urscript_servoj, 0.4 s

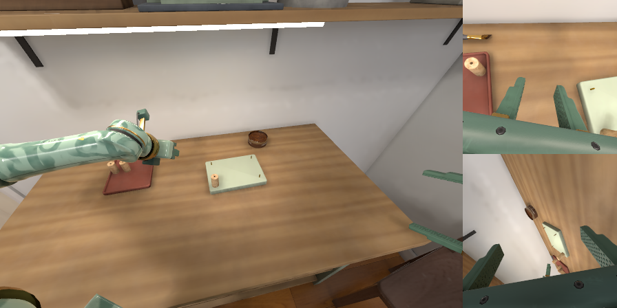R joints 51 91 -52 124 127 -25 -109, 491 -287 180, 60 65 -46, -50 -14 -85, 110. L joints 56 76 -55 131 63 -86 -86, 509 358 111, 65 14 -75, 20 -98 0, 42. Torso joints 257. Base. Head 19 43. Camera 179 27 496, 69 24 -68, 32 -95 0
servoj([0.8853, 1.5927, -0.9055, 2.1582, 2.2081, -0.4314, -1.8988]) # right
rq_move(0) # right
servoj([0.9835, 1.3220, -0.9647, 2.2785, 1.0962, -1.4994, -1.4952]) # left
rq_move(157) # left
set_torso([0.257])
set_base([0.000, 0.000, 0.0000])
set_head([0.3310, 0.7518])

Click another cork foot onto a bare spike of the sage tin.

servoj([0.8853, 1.5929, -0.9051, 2.1588, 2.2053, -0.4315, -1.8958]) # right
servoj([0.9428, 1.4057, -0.9530, 2.1387, 1.0787, -1.4753, -1.3857]) # left
set_base([0.000, 0.000, 0.0004])
